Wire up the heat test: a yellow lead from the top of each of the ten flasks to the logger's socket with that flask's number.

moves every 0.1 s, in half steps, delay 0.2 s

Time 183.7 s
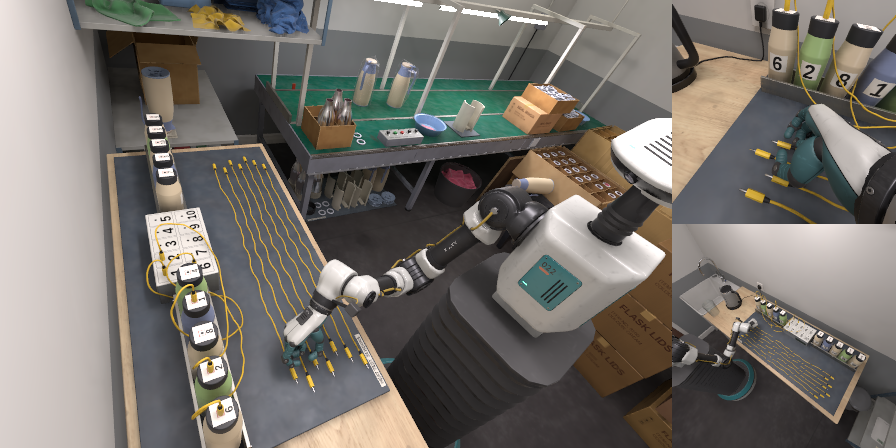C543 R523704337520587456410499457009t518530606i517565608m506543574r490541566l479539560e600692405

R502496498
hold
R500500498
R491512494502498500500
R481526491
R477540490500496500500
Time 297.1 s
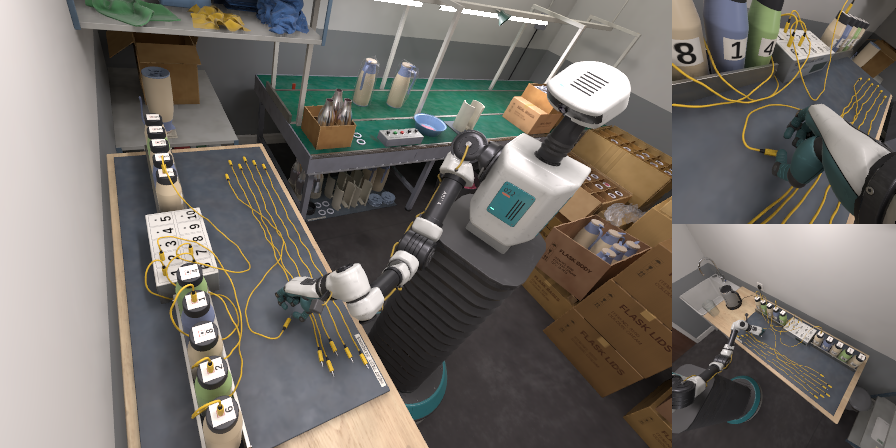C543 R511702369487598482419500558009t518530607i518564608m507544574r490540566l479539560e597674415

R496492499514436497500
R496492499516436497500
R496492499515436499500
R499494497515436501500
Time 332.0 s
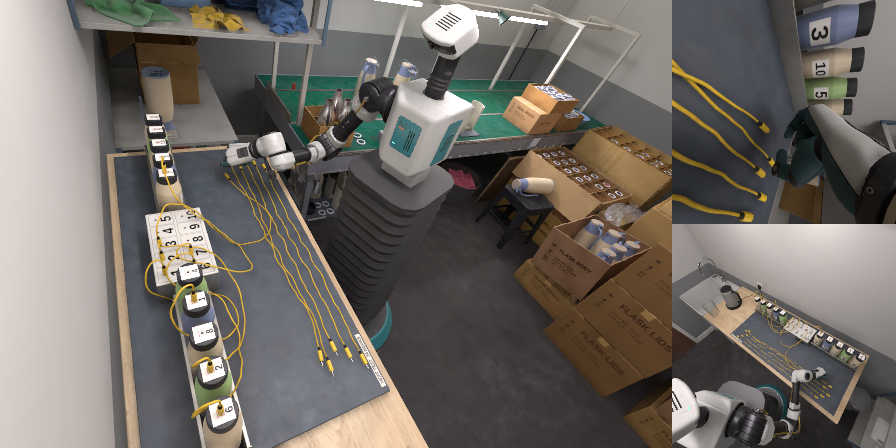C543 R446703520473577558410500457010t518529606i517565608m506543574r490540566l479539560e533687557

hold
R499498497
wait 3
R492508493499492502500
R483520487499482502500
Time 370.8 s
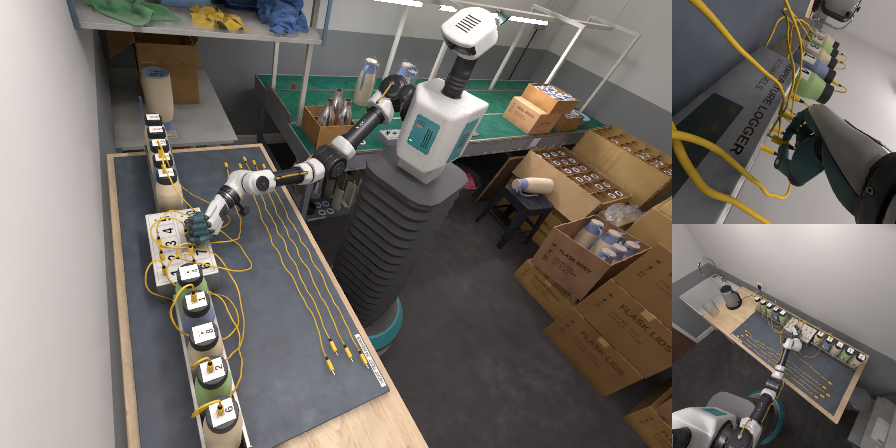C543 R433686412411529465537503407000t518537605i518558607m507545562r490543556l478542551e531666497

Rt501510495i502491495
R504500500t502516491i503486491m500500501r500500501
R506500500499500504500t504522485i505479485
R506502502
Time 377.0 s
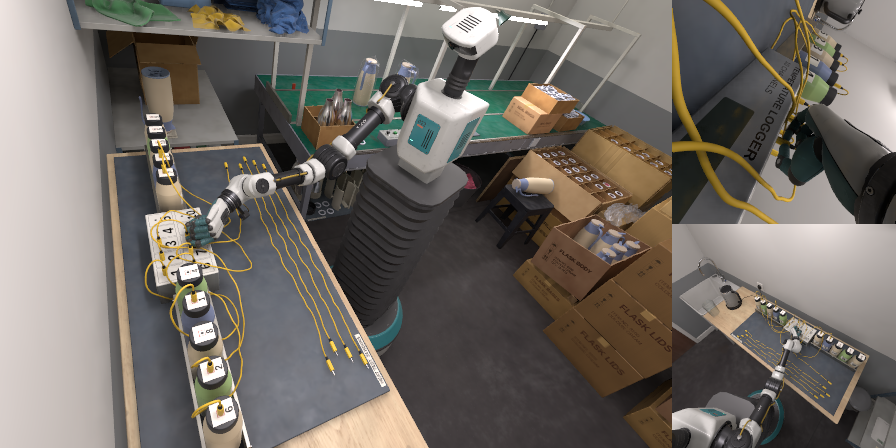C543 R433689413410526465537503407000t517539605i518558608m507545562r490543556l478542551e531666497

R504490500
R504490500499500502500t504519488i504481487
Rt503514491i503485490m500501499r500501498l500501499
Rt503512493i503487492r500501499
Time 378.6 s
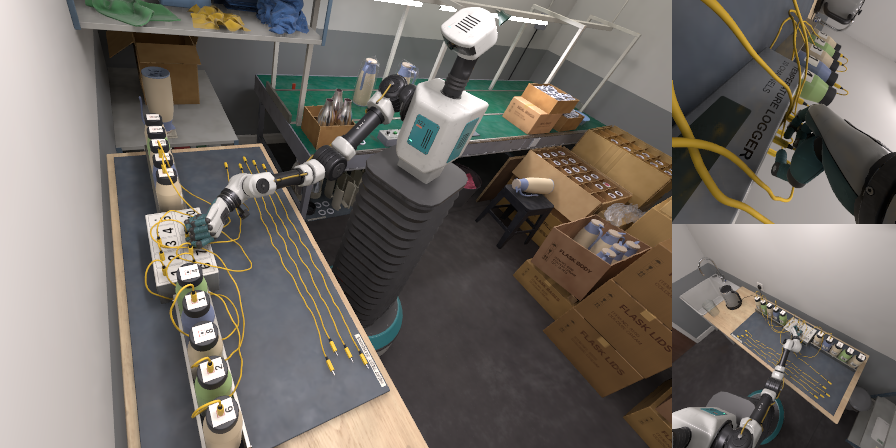C543 R433688412410526465538504407010t518529606i518564608m507544570r490542561l478540556e531667497

R506498502r500500502l500500502
R516494504r500500501l501500502
R533488510
R556478523
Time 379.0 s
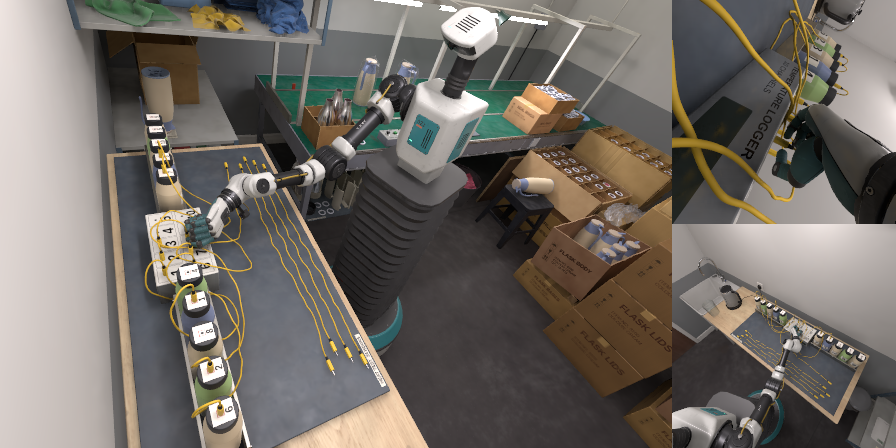C543 R433688413410526465538504407009t517530606i518564608m507543574r490540565l478540558e531667498

R575464534
R583454552498506499500
R581450570498514495500
R562458591495526490500
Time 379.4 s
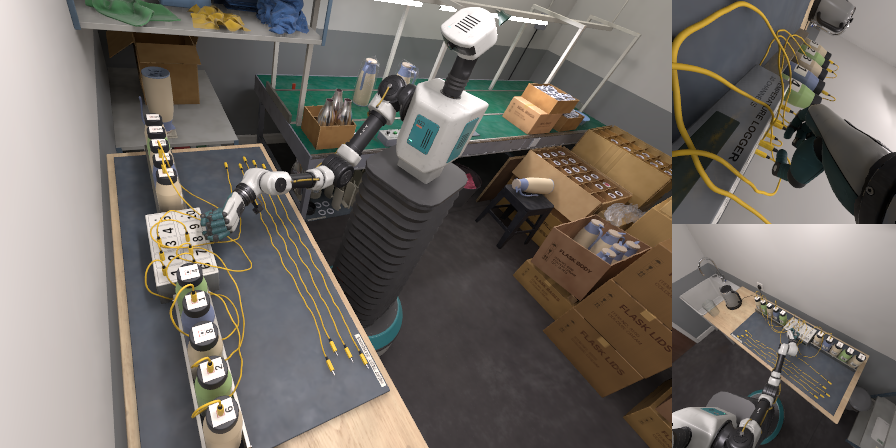C543 R445683418410527465537504407009t517530606i518564608m507543574r490540566l479540559e540676502

R535476609493538485500
R510496619492542482500
R493506623492546482500
R486510625494546483500
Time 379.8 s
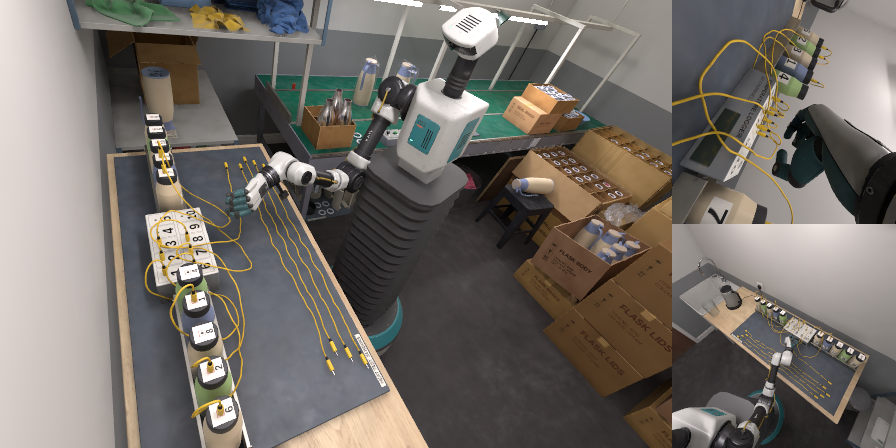C543 R455677438408534482518497402009t517530606i518564608m507544574r490540566l479540559e554687510

R484512624494546483500
R485512622492546482500
R485512622492546482500
R485512622492546482500
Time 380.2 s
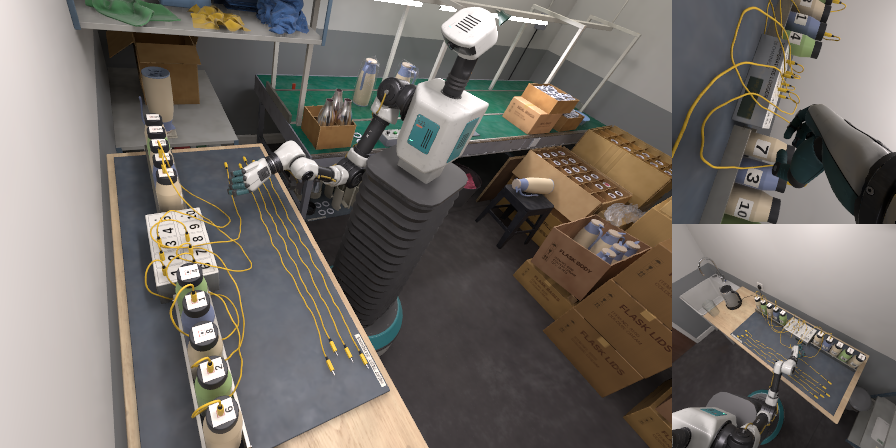C543 R452681465411545509486492401009t517530606i518564608m507544574r490540566l479540559e556692523

R484514624494546483500
R484514624494546483500
R482514623492546480500
R482512623492546480500
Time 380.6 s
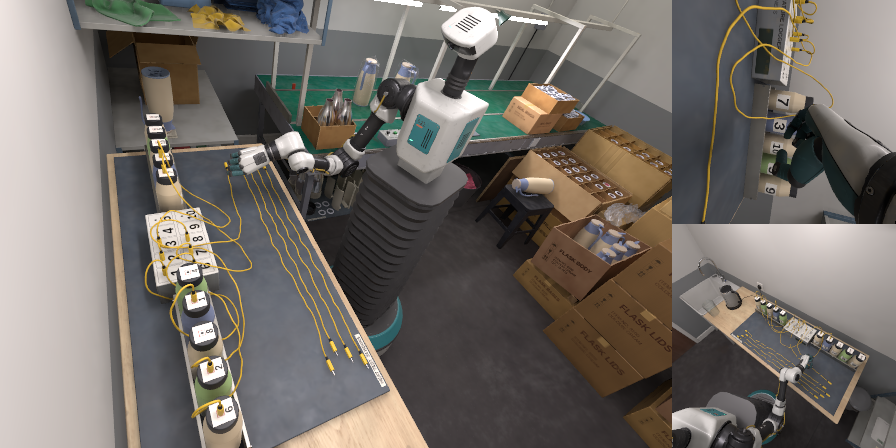C543 R450685492424557532455490411009t517530606i518564608m507544574r490540566l479540559e551692540

R483512626492546480500
R482518623494546483500
R479524620494546483500
R479534599494542483500
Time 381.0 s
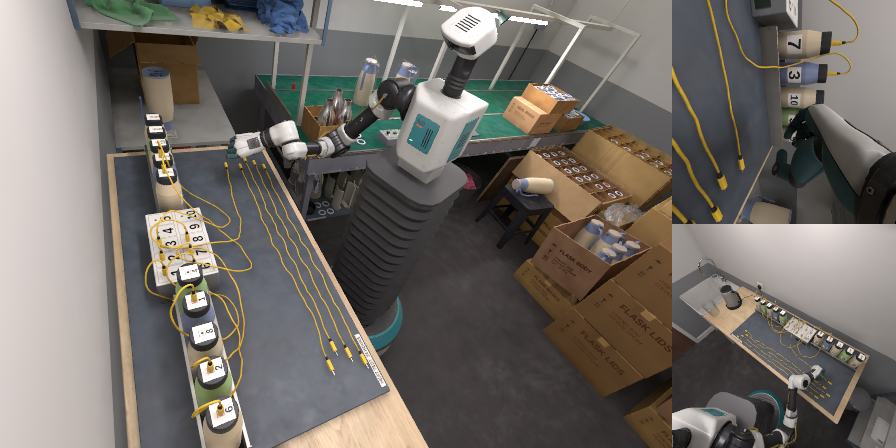C543 R447688518447569549428493431009t517530606i518564608m507543574r490540566l479540559e542685562

R475546568495534485500
R477550532497522490500
R483542506
R489526494500504500500
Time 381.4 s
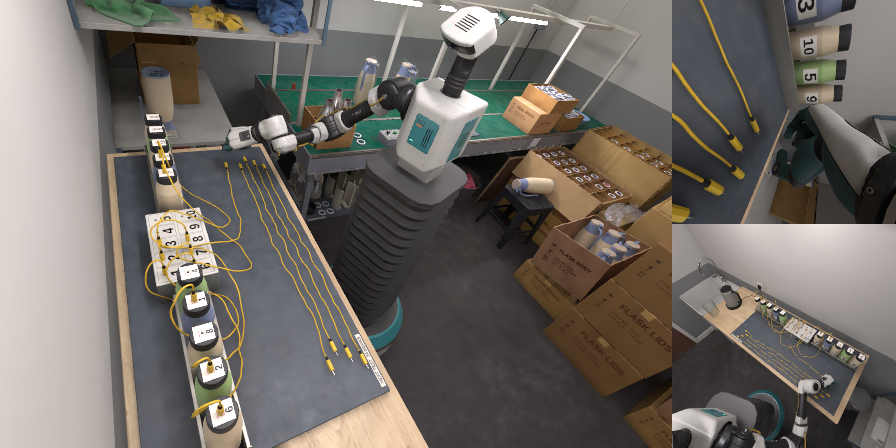C543 R443696536467576557413499451009t517530606i518564608m507544574r490540566l479540559e535675575

R496512494
hold
hold
hold
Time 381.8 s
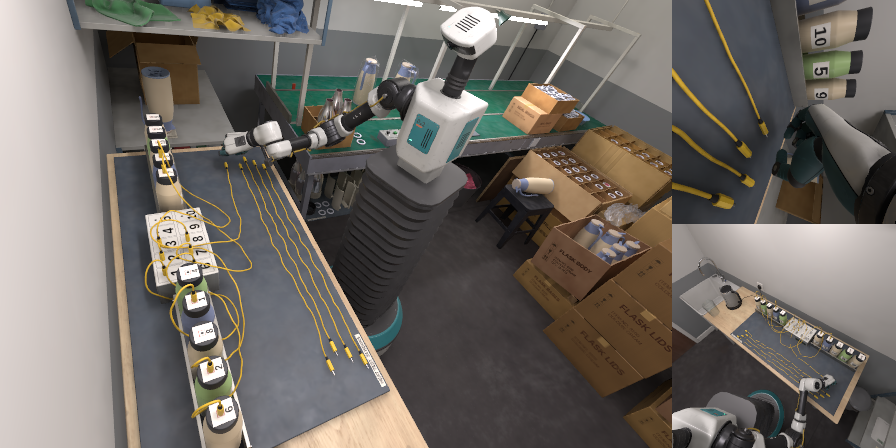C543 R440703537472576558410500456009t517530606i518564608m507543574r490540566l479540559e536678570

hold
R503496499
R501498498
R492510493500506500500
R481524487500512500500
R475536482500514500500
R476544483500514500500
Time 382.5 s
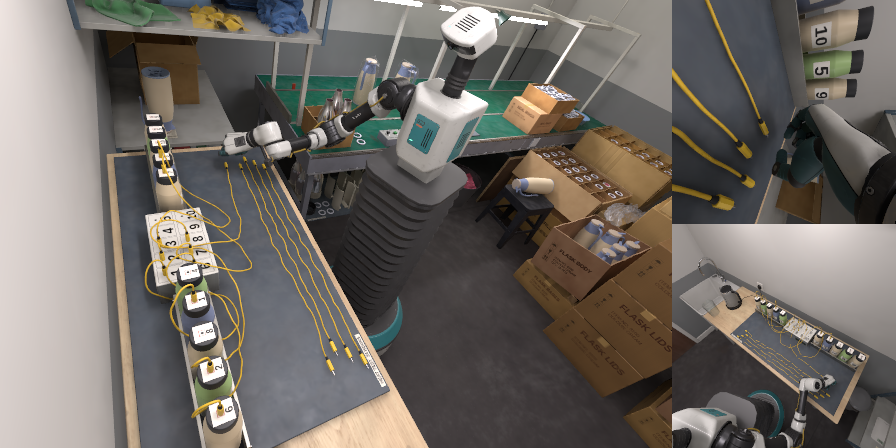C543 R440704537473576558410500457009t517530606i518564608m507544574r490540566l479540559e536679568

R486540486500510500500
R498530495
R504520500
R506516502
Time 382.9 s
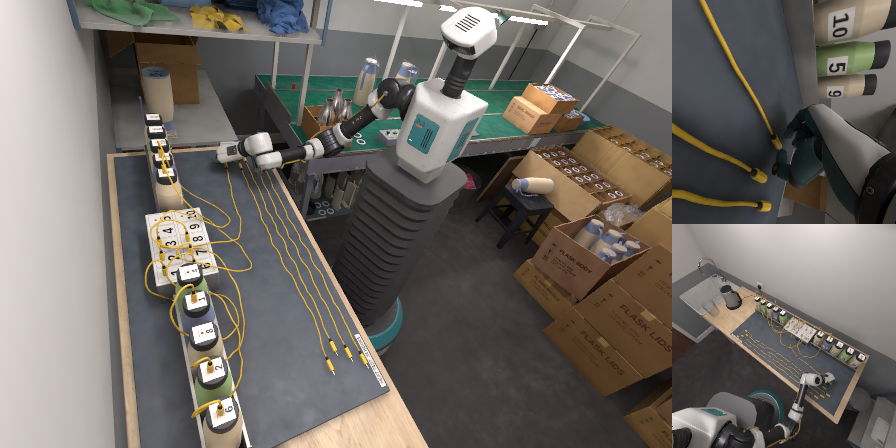C543 R435713534479577561406501466009t517530606i518564608m507544574r490540566l479540559e535683555

R506514500
R506520500
R506522500
Rt501499501
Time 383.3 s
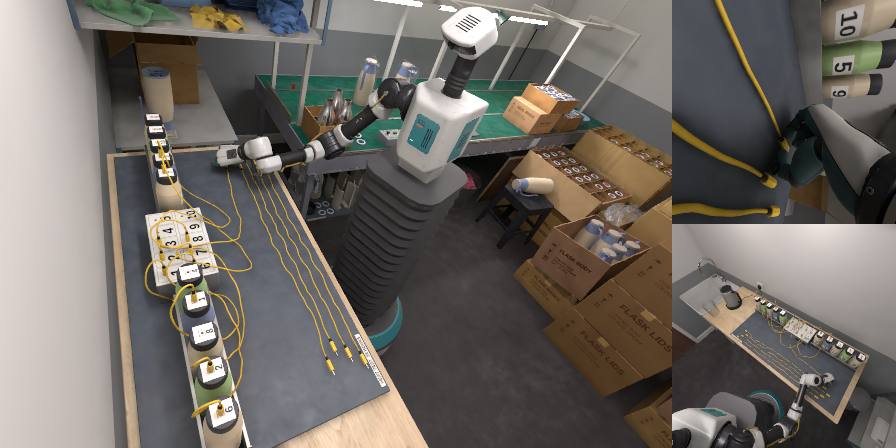C543 R435715534478576561406499466009t517530606i518564607m507544574r490540566l479540559e536683554

hold
hold
Rt501504501i500496501
hold
hold
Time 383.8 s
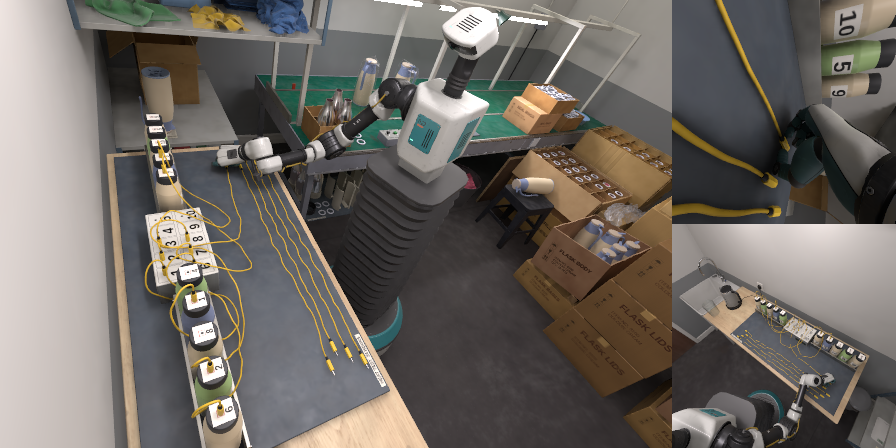C543 R435715534477576560406498466009t517530605i518565607m507544574r490540566l479540559e536683554

Ri500496501
hold
Rt501498501i500500501
Rt502502499i501495499m500500499r500500499
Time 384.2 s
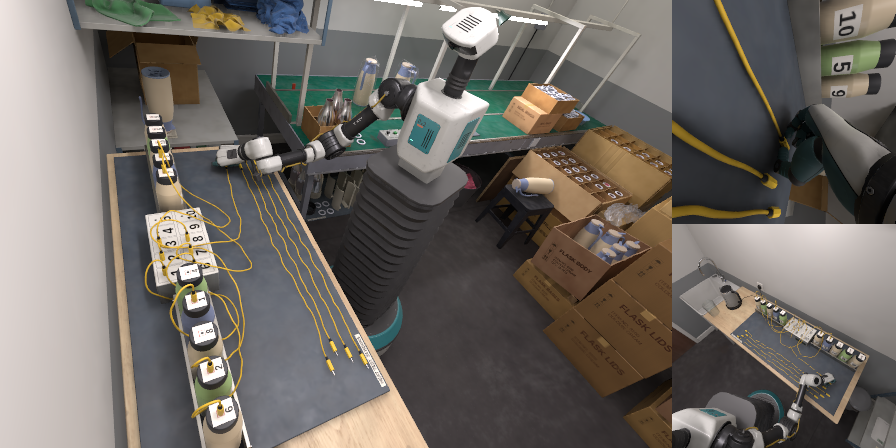C543 R435715534477576560406498466005t517534606i518564607m507544574r490540566l479540559e536683554

Rt502507496i502491496m500500497r500500497l500500497
Rt502511495i502487495
Rm500500497r500500497
Rm500500497r500500497l501501498
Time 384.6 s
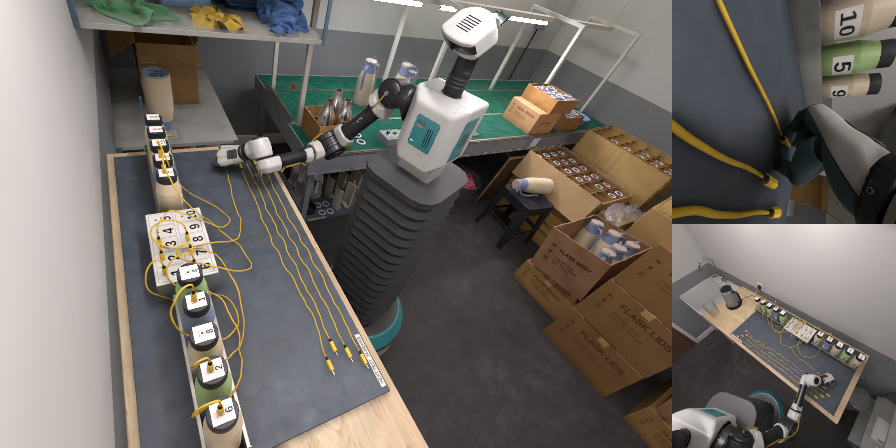C543 R435716534477577560406498466000t517537604i518560605m507544572r490540564l479540558e536683554

Rm500500497l501501498
Rt502509496m500500497r500500497l501501498
Ri502489497m500500497r500500497l500500498
R506514500
R506504500i502489496m500500497r500501497l500500498
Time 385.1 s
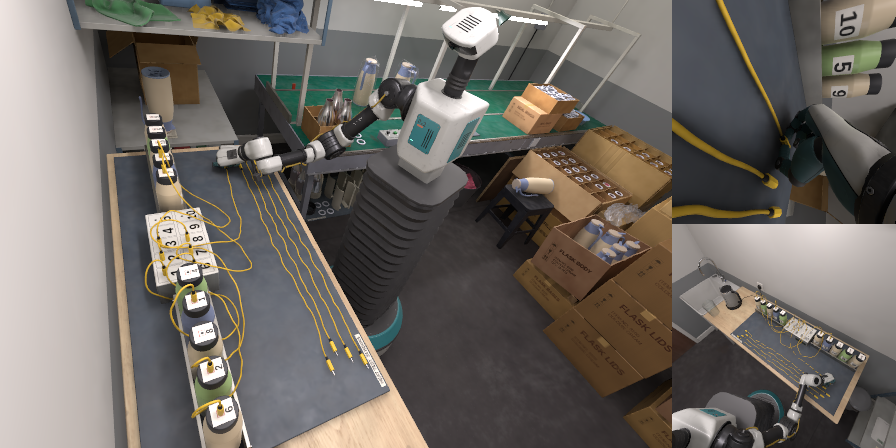C543 R435715534477577560406499466000t517537604i518561605m507544568r490540561l479541554e536683554

R506496500
R504486501t502510495i502488495m500501498l500501498
R502464501500500500500
R500438500497502501500t501510495i502490496m500501499r499501499
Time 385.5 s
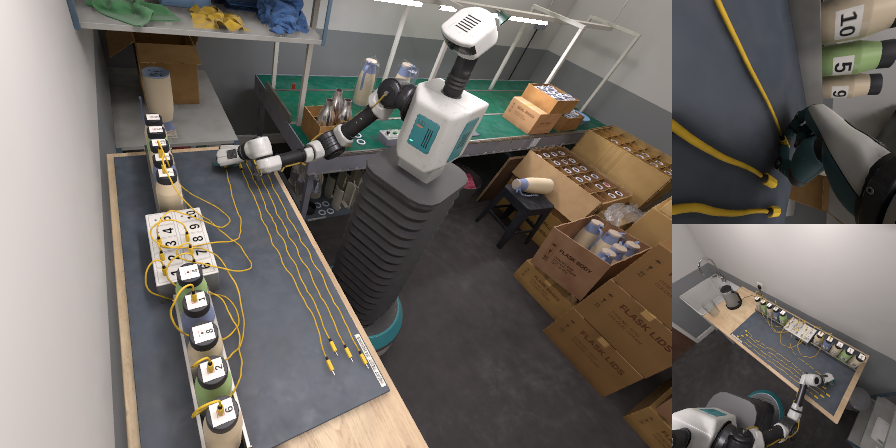C543 R435715534478577560406500466000t517537605i519560606m507544564r490541557l479541552e536683555

R502422494486506503500t501506497i501494498m500501499
R502416488468514505500t500505497i500496498r500501499
R502418477455520507500r500502499
R502424460450522507500
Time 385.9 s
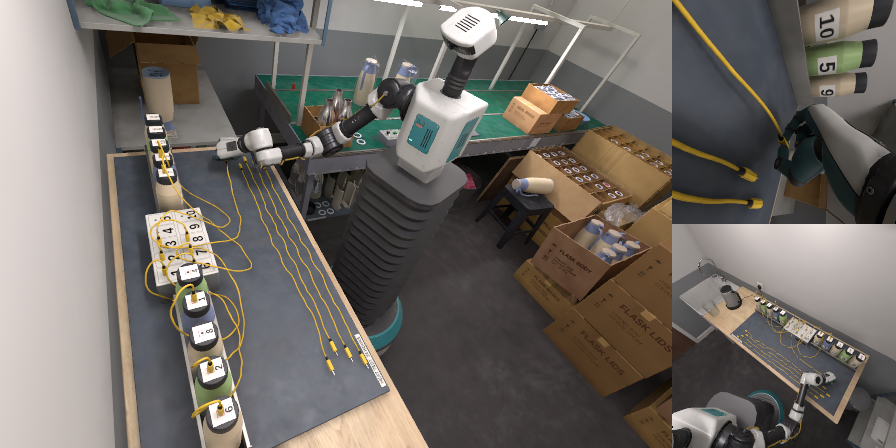C543 R435705533479579557405498468000t518537606i519559607m507545563r490542556l478542551e533681557

R503432446449524507500i501495497
R502438437449524507500
R501442434448524508500
R503446433448522508500
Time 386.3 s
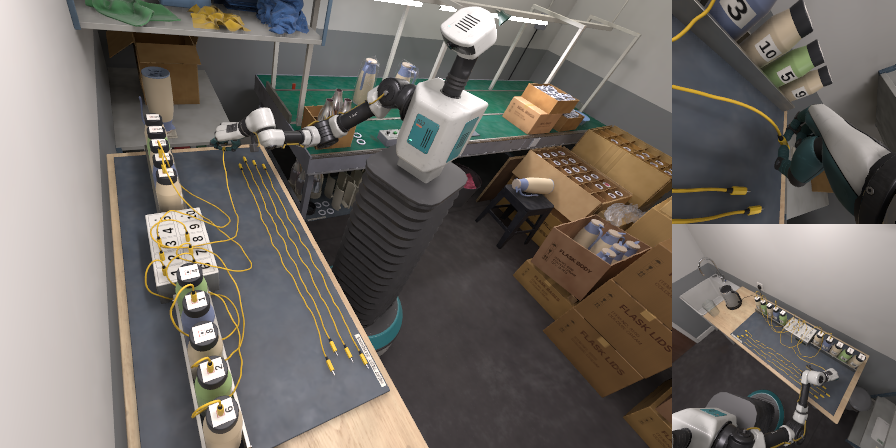C543 R435691525481593531402485486001t517537606i518559607m507545563r490543555l478542551e528676560

R503446433448522508500
R503448433448522508500
R501446432448524508500
R502448430448524508500
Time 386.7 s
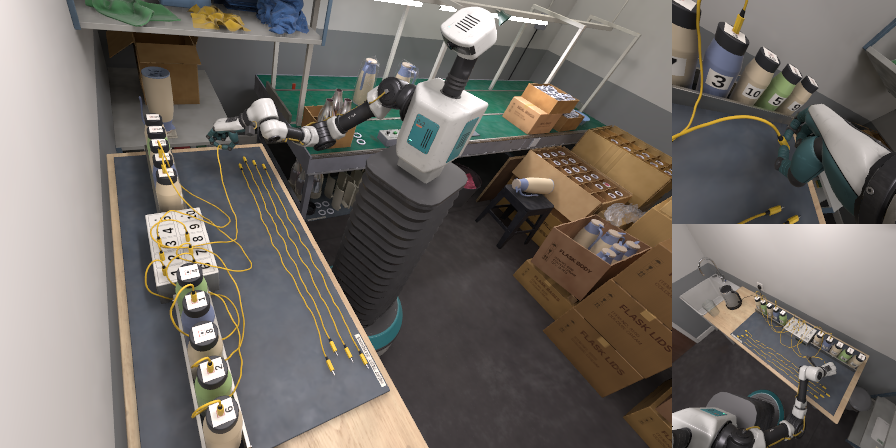C543 R435680510478598498403478509001t517536606i518559607m507545563r490543555l478542551e525676554

R504448431450522509500
R504448431448522508500
R504446431448522508500
R504448431448522508500
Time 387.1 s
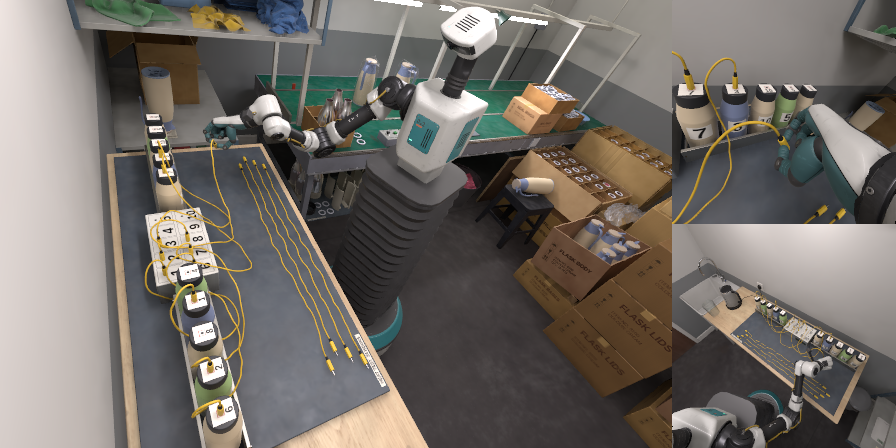C543 R435671497471591471407480531001t517536606i518559607m507545563r490543555l478542551e525677544

R505452436452522508500
R504458444457520507500
R502464454466516505500
R502472465477510504500
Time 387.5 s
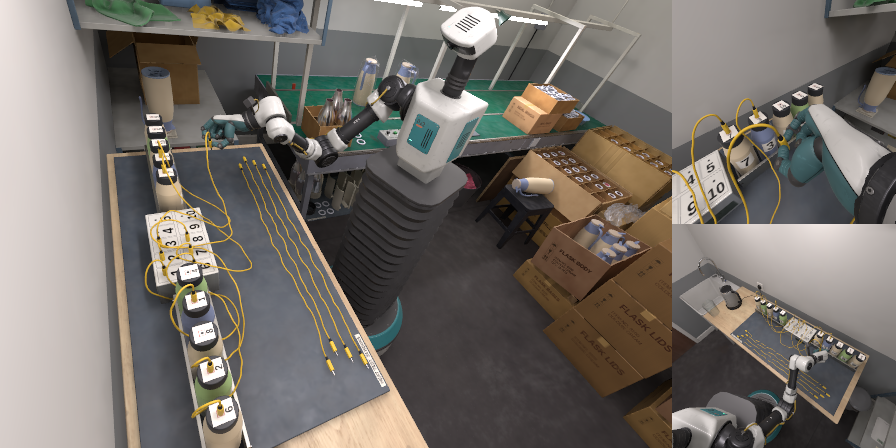C543 R435659480457570443416491553001t517536606i518559607m507545563r490543555l478542551e528678530

R502478477486506503500
R503490491
hold
hold
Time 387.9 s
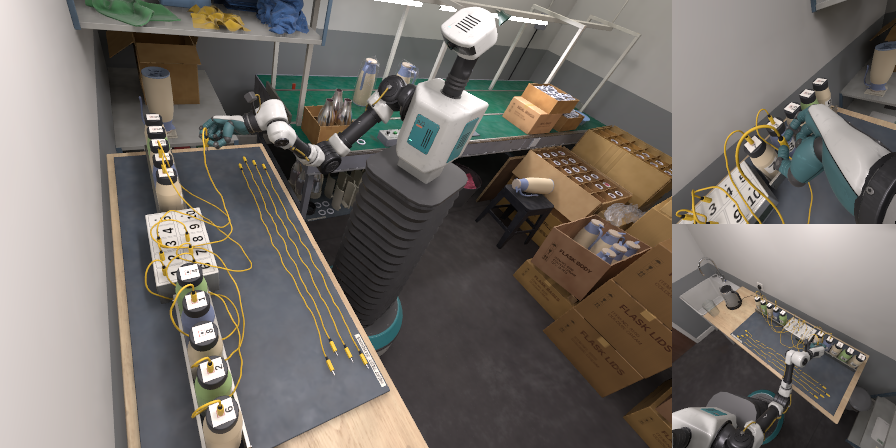C543 R434653472450558435421500561001t517536606i518559607m507545563r490543555l478542551e530678521

hold
hold
hold
hold
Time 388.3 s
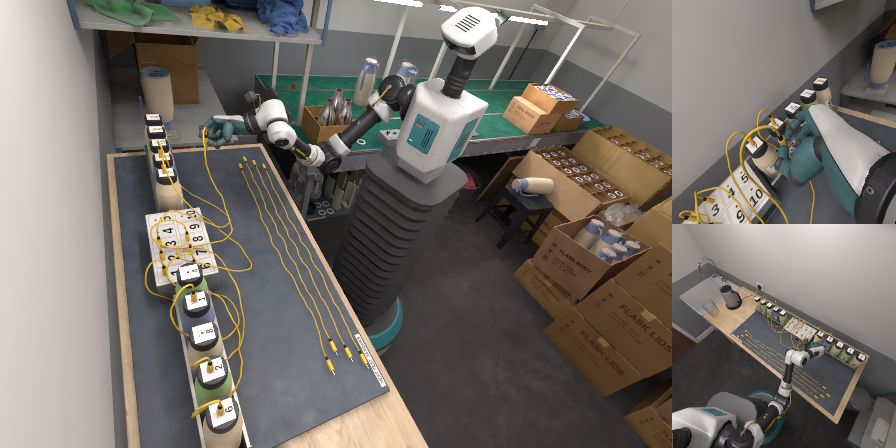C543 R434652472450557435421500561001t517536606i518559607m507545563r490543555l478542551e530678521

B502504500
B504511500
B506519500
B509526499
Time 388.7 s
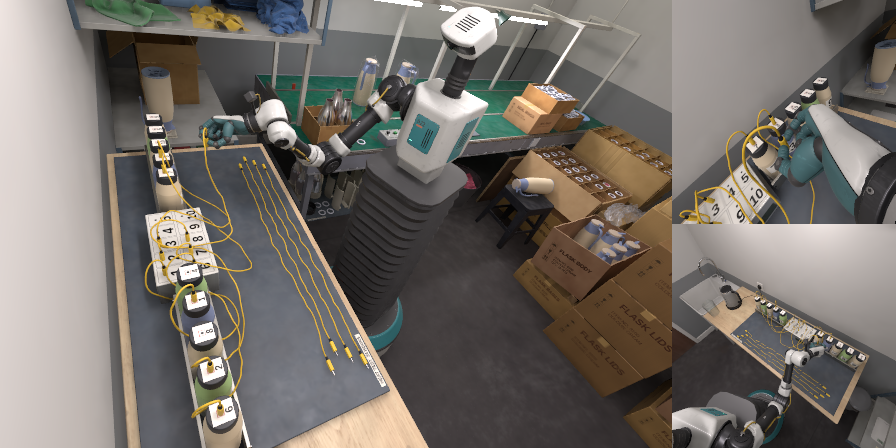C543 R434653471450557435421500561001t517536606i518559607m507545563r490543555l478542551e530678520

B512533499
B514539500
B516545500
B518549499
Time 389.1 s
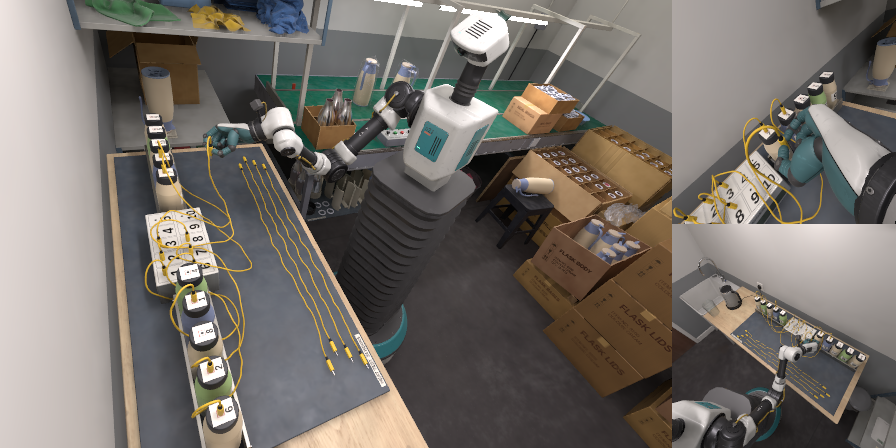C543 R441652459450557435421500561001t517536606i518559607m507545563r490543555l478542551e536678509

B520554499
B522559499
B522562499
B523564499
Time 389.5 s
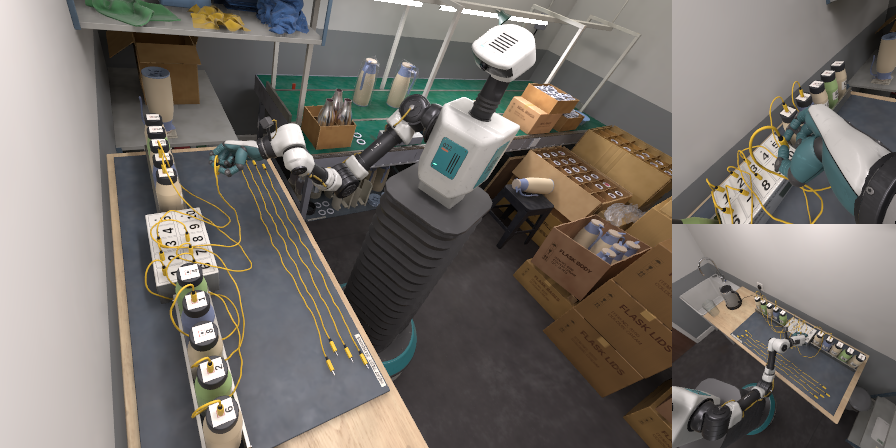C543 R450652438450557435421500561001t517536606i518559607m507545563r490543555l478542551e545678489

B524566499
B524567499
B524567499
B524566499
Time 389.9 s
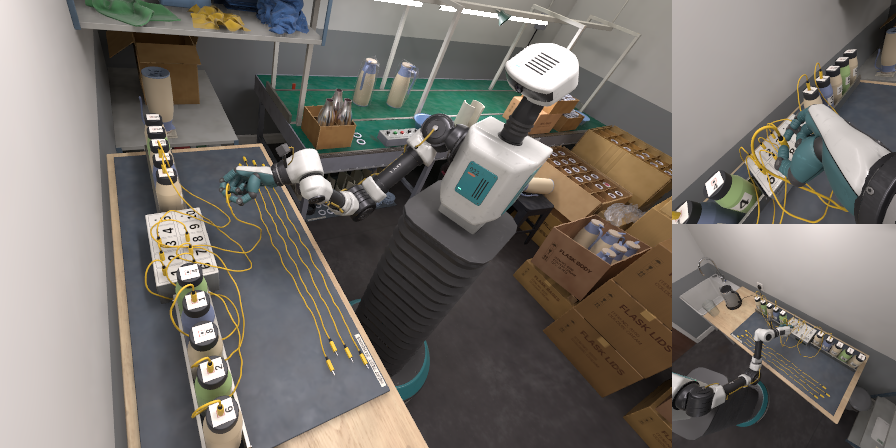C543 R463652411450557436421500562001t517536606i518559607m507545563r490543555l478542551e558678463

B523564499
B522561500
B521558500
B519554499
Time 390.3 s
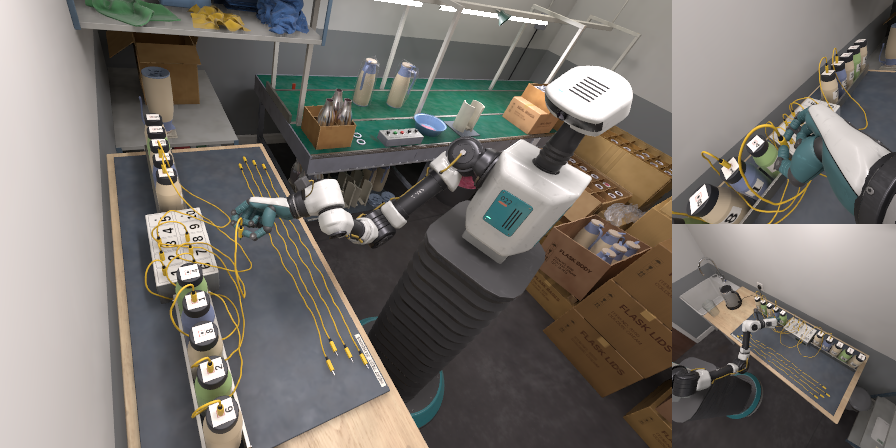C543 R474652387449557436421500562001t517536606i518559607m507545563r490543555l478542551e570678436

B517549499
B516544499
B514538499
B512531500
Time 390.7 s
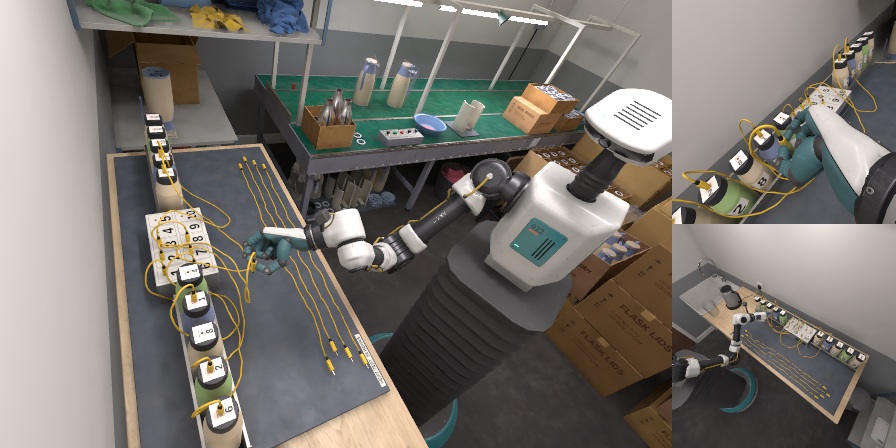C543 R486652362449557436421500562001t517536606i518559607m507545563r490543555l478542551e581678413

B509525500
B506518500
B503510500
hold
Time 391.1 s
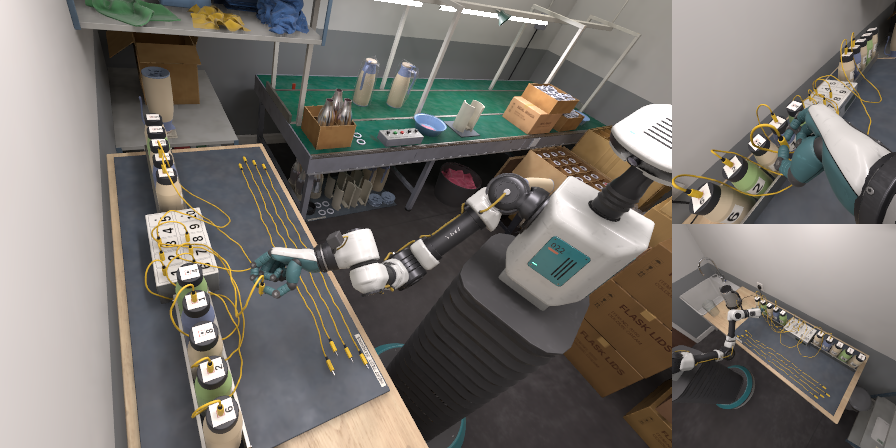C543 R491652350449557436422500562001t517536606i518559607m507545563r490543555l478542551e587678399

hold
hold
hold
hold
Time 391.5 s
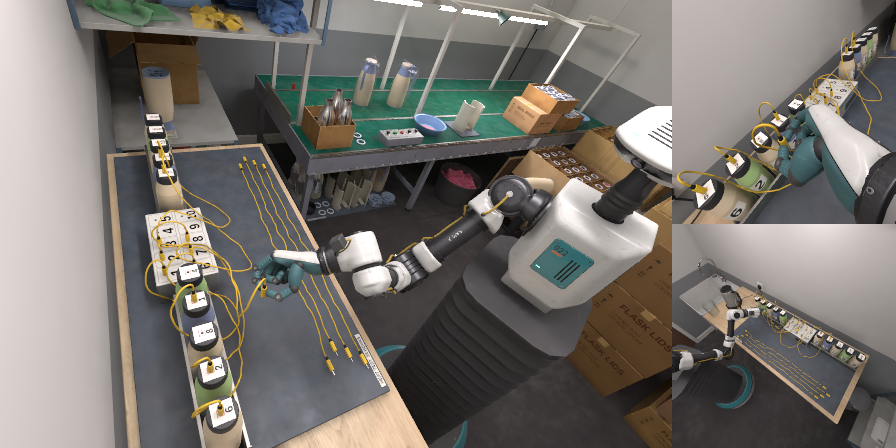C543 R492653349449557436422500562001t517536606i518559607m507545563r490543555l478542551e589678397

hold
Rt499505498i501494497
hold
hold
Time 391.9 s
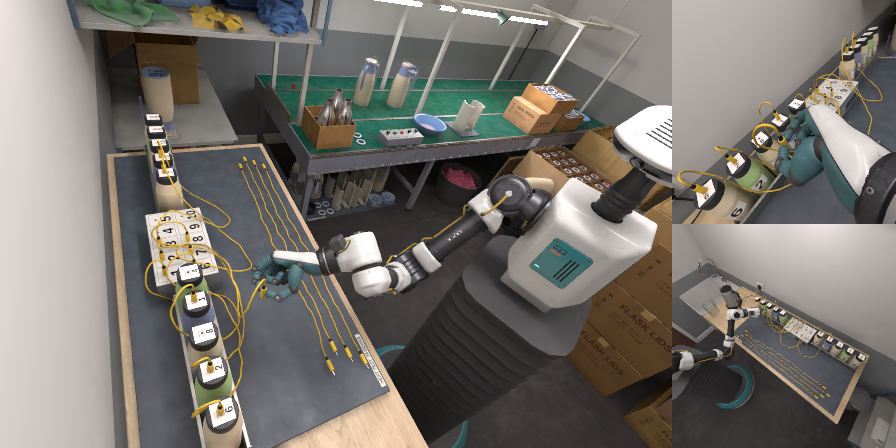C543 R492652348449557436422500562001t517536606i518559607m507545563r490543555l478542551e589678396

hold
hold
hold
R484496490500506500500
R461498480500512500500
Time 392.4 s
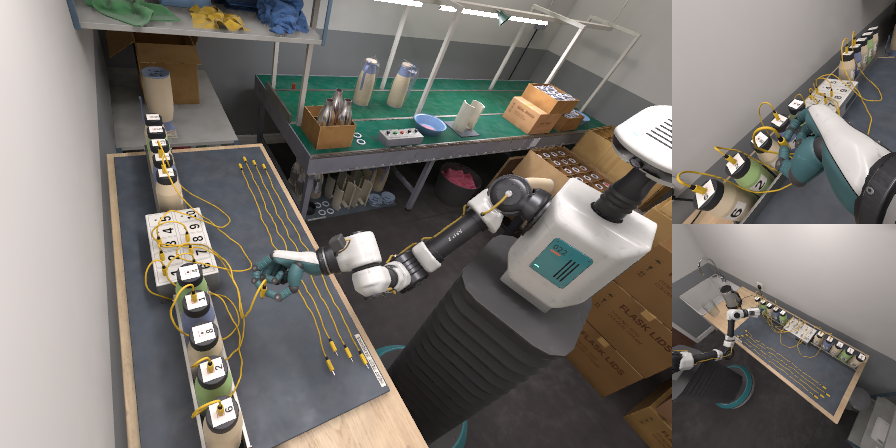C543 R492652348449557436422500562001t516536606i518559607m507545563r490543555l478542551e589678396

R435502467500522500500
R420504457500528500500
R423508454500526500500t501506497i501493496
R431512456499524502500t502508496i502491495
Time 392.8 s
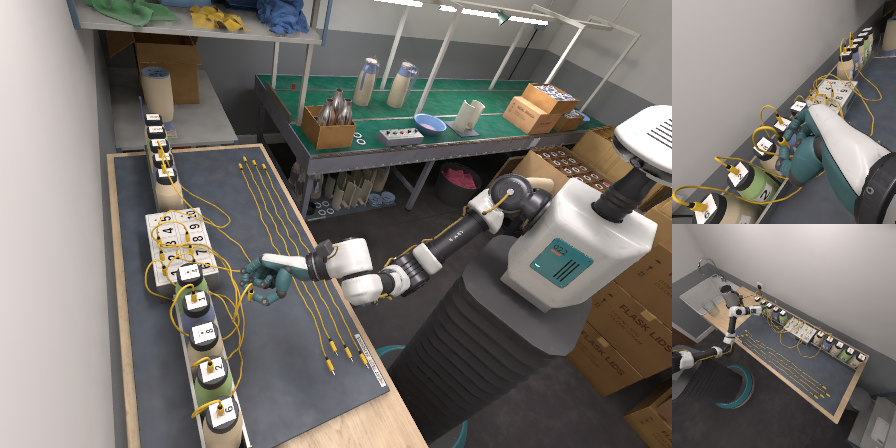C543 R487653346446558439425500566001t516536606i518559607m507545563r490543555l478542551e586673389

R449512465499516502500t502510495i502490494
R465508473t501511494i502489493
R483504483t501512494i502488493
Rt501510495i502490494
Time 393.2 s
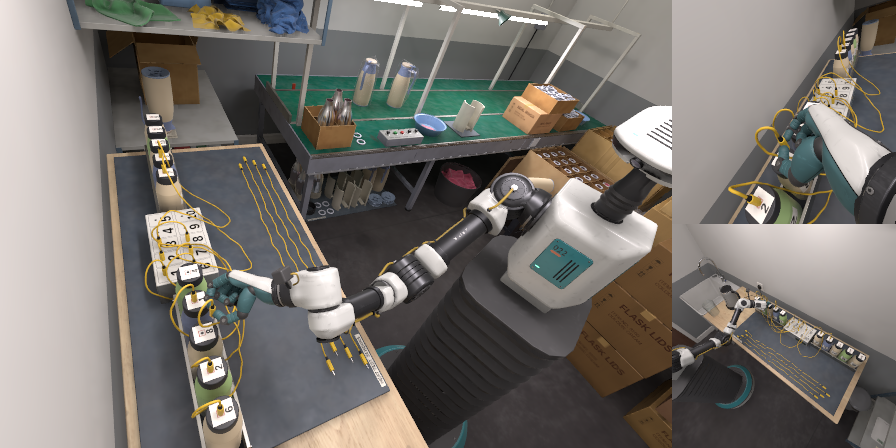C543 R469656336435558450439500579001t517536606i518559607m507545563r490543555l478542551e580660377

R503496499t501505498i501494497
hold
hold
hold
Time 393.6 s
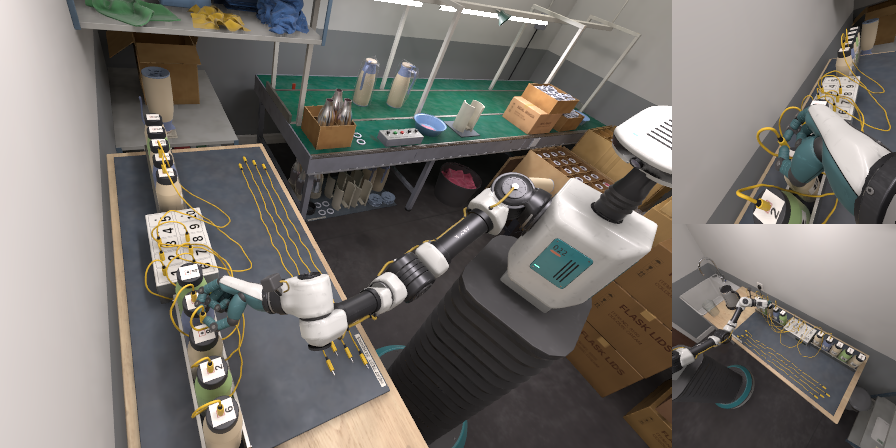C543 R466657334435557450439500579001t516536606i518559607m507545563r490543555l478542551e579656375

R516498497
R531500492498500499500
R539504486
R533506484498500499500
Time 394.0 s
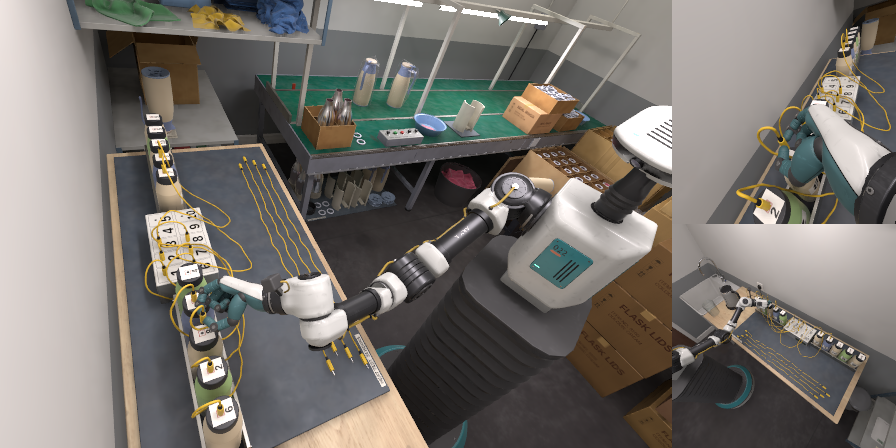C543 R467657334435557450439500579001t517536606i518559607m507545563r490543555l478542551e580657375

R521508478498500499500
R504510478498500499500
R486508493496500499500
R475502510
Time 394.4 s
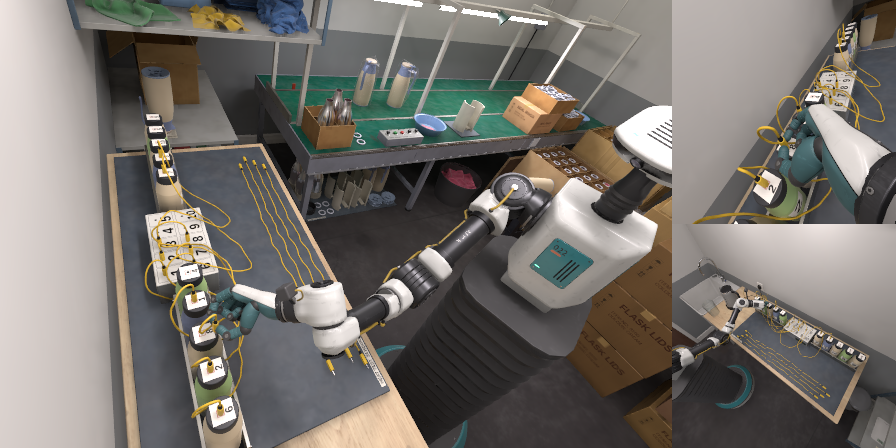C543 R473659330435557449439502579001t517536606i518559607m507545563r490543555l478542551e583660373

R473496522
R480494520
R491494514
hold
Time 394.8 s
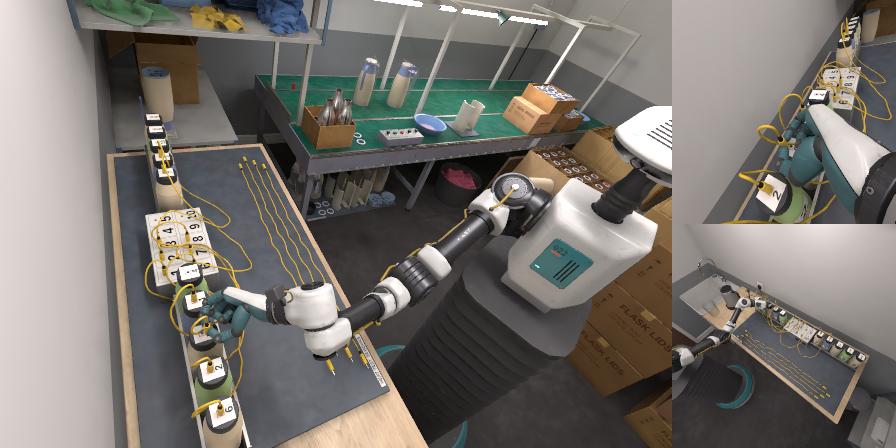C543 R468661331436557448439504579001t517536606i518559607m507545563r490543555l478542551e581657374

hold
R503496499
R503496499
hold
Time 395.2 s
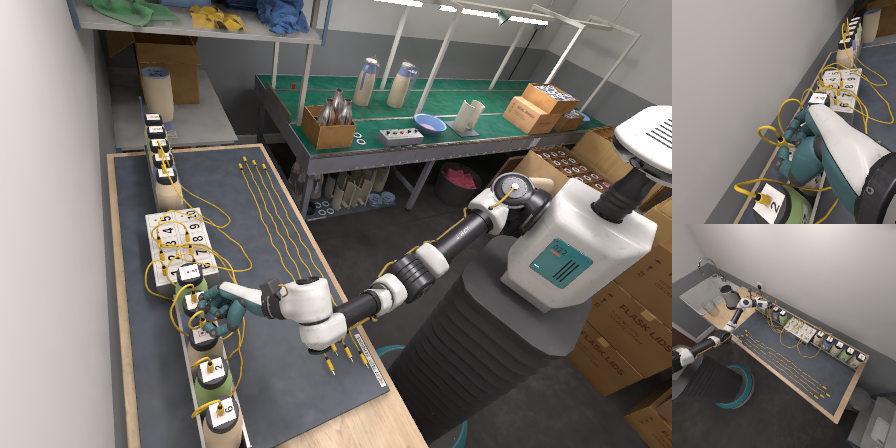C543 R466660332436557448439504579001t517536606i518559607m507545563r490543555l478542551e580657375

hold
R501500503
R501506504
R501510504501500498500
R502508501
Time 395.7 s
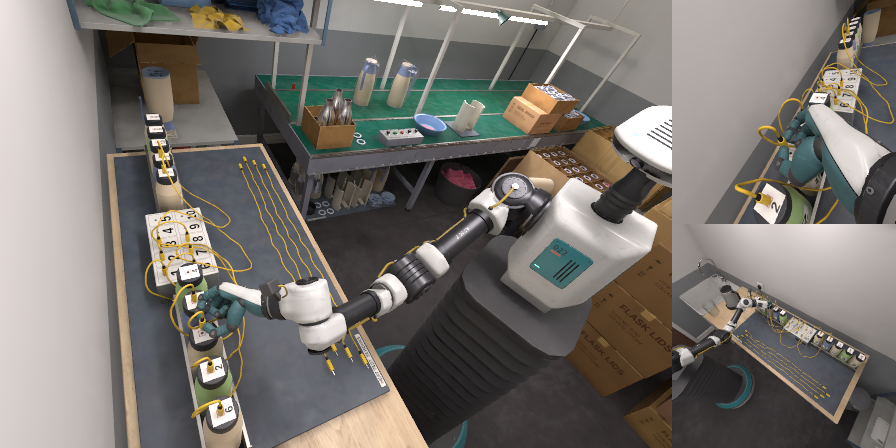C543 R466661332436557448439504579001t517536606i518559607m507545563r490543555l478542551e580657375

R503506499
R504506499
R504504499
hold
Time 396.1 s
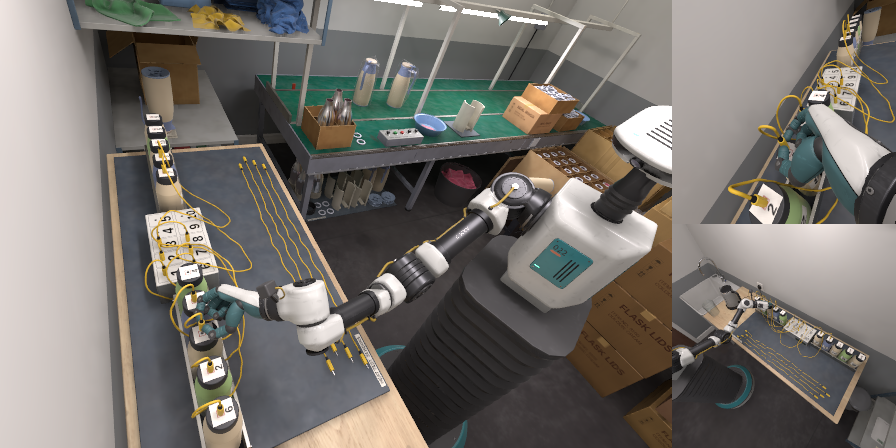C543 R466663333436557448439504579001t517536606i518559607m507545563r490543555l478542551e580657375

hold
hold
hold
R503498499505500498500t501507496i501493496
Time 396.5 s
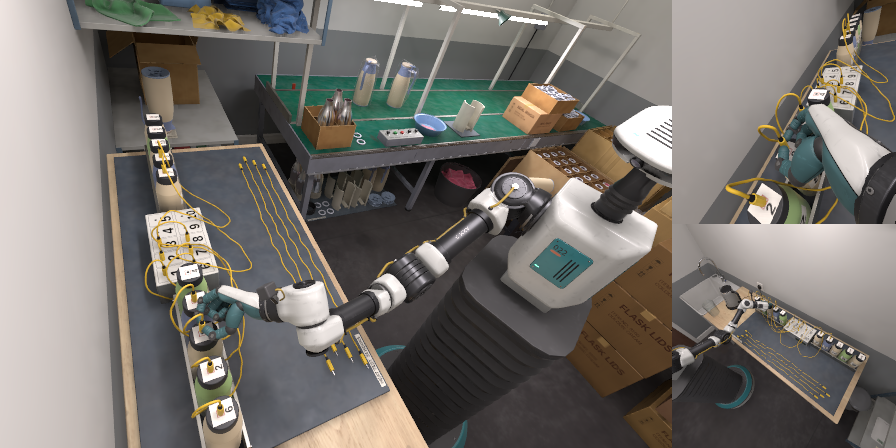C543 R466664333436557449439504579001t517536606i518559607m507545563r490543555l478542551e580657375

R503498499508500496500t501511494i502490494r500500501
R505500498506500500500t501512493i502489493
R505502498504500506500t501511494i502490494
R504504501498500506500t502512493i503488493
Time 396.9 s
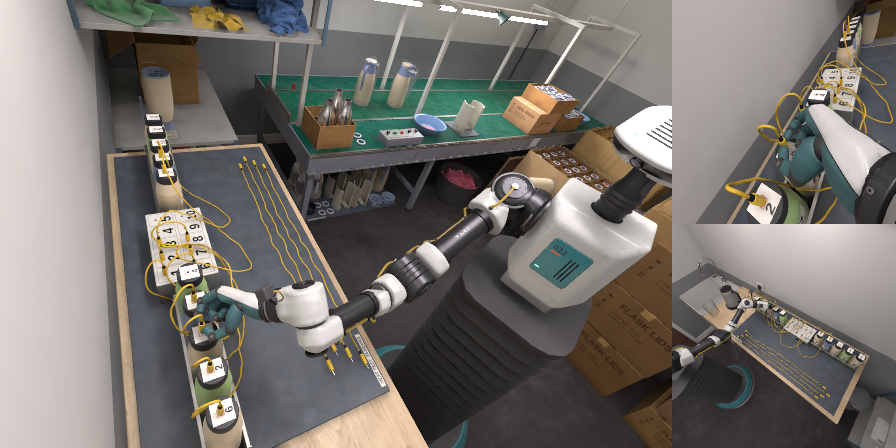C543 R466664333437560450439502579001t517536606i518559607m507545563r490543556l478542551e579656374

R503506503493500502500t502515491i503486492r500500499
R501504503493500495500t502517490i502484490
R501504503496500492500t503519488i500483489
R502504501499500496500t504521486i503481486
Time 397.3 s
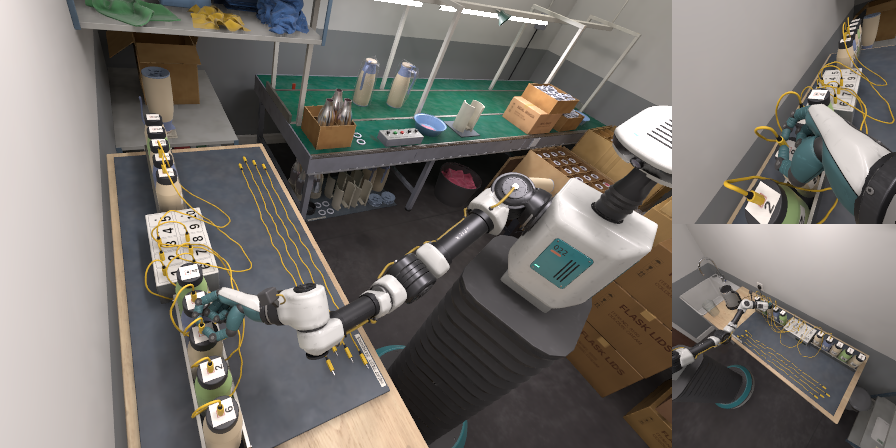C543 R466665333436558450439501579000t517537606i522558607m507545563r490543556l478542551e580657375

R503506499504500499500t504524483i504479485
hold
Ri504480486
hold
